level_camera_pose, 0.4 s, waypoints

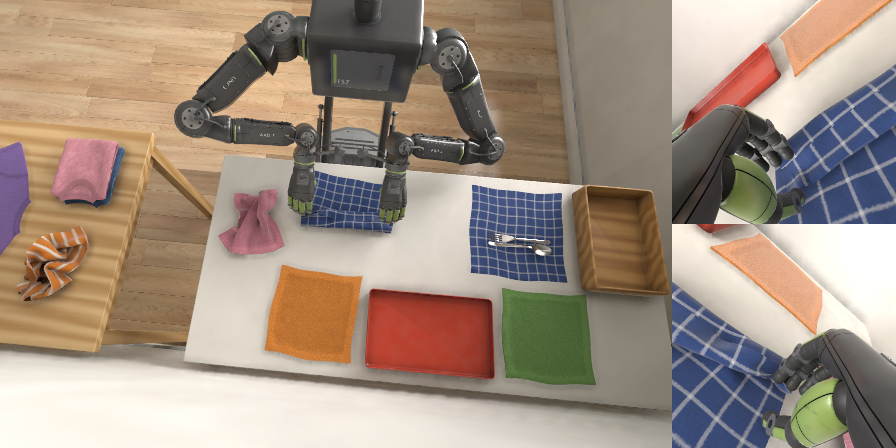R -85 1097 399, -2 98 -20, -10 -20 -97, 29, tips 15 25 125, 21 69 126, 4 70 125, -12 70 121, -28 72 109. L 151 1095 373, -2 98 -21, 10 21 97, 30, tips 15 -24 124, 21 -69 125, 4 -70 125, -12 -70 122, -28 -72 109. Base. Camera 1125, 0 96 29, 100 0 0
R479774350498598480490480403029t500500500i500500500m500500500r500500500l500500500 L538774343498598479510521597030t500500500i500500500m500500500r500500500l500500500 B500500500

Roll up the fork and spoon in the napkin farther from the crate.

R479760352499599486489486402030l500499501 L538760346499599485510515598030i500499500m500499500 B499501500
